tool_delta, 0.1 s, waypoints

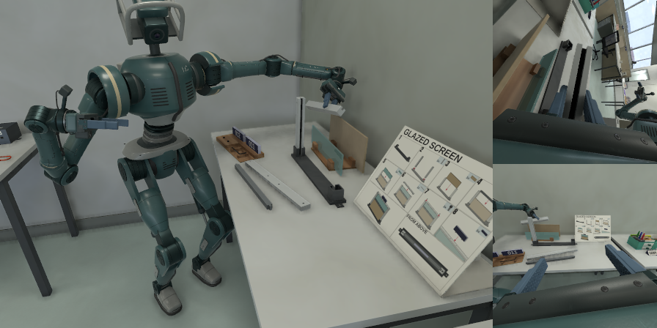R -372 272 873, 98 14 11, 14 -25 -96, 110. L 326 380 1316, -35 49 -80, -70 -71 -13, 30. Base. Camera 608, -2 43 90, 100 5 0

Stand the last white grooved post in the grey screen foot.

R500500500 L538512527496503470470 B501500500
